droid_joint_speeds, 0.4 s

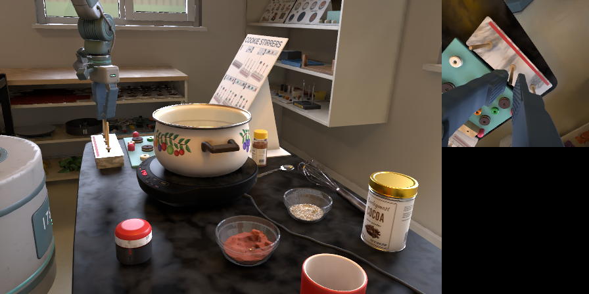R joints -58 31 114 2 34 24, 288 424 122, -1 2 -100, -54 84 2, 13. Torso joints 146. Base. Camera 284 -710 397, 29 90 -32, 95 -30 2

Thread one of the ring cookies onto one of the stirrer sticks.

[0.28, 0.08, -0.26, 0.15, 0.17, -0.65, 0.52, 0.000, 0.000, 0.000, 0.000]
